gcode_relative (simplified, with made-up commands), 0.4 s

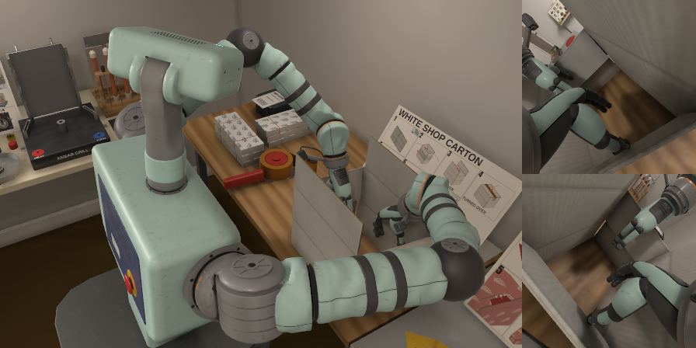R 517 -76 152, 0 -20 -98, 0 98 -20, 61, tips 13 3 105, 17 77 105, 3 77 105. L 474 87 152, 0 21 -98, 1 98 21, 61, tips 12 -3 105, 17 -76 106, 4 -77 106. Base. Camera -132 -599 997, 38 67 -64, 87 -49 0

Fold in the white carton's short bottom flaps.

T1 G91 G1 X0.1 Y31.6 Z39.1 A4.3 B-0.2 C-0.1 S69.9
T1 M100 (thumb) 0.0 -0.2 -1.0
T2 G91 G1 X-0.2 Y-31.7 Z38.9 A-4.1 B0.1 C-0.2 S69.4
